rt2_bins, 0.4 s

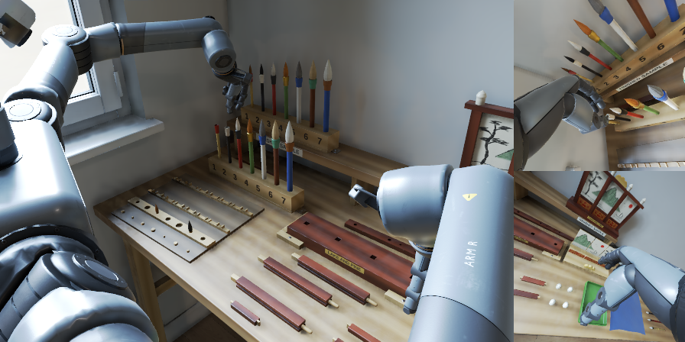R 538 -279 262, 0 0 -100, 100 0 0, 96, tips 17 -13 122, 29 106 123, 6 107 125, -18 107 121. L 614 518 269, -14 23 -96, -83 -56 -1, 15, tips 17 -31 124, 25 -63 124, 6 -63 125, -13 -40 67. Base. Camera 113 -542 711, 41 77 -49, 87 -49 -5

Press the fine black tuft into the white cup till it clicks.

0 128 128 128 128 128 128 0 128 128 128 128 128 128 128 128 128 128 128 128 77 91 93 129 129 129 220 128 130 128 128 128 128 128 128 128 128 128 128 128 128 128
